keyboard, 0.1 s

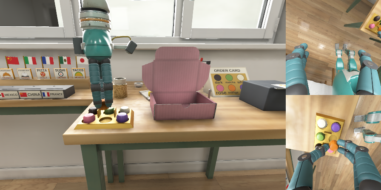R -95 104 298, 0 100 -1, 31 -1 -95, 20, tips 0 -19 146, 12 18 147, -12 18 146. L -327 -72 135, 0 100 0, 92 0 39, 126, tips 0 75 145, 12 -74 147, -12 -74 147. Base. Head -23 18. Camera 171, 0 30 95, 100 0 0

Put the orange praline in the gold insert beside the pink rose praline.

R> f9 x15
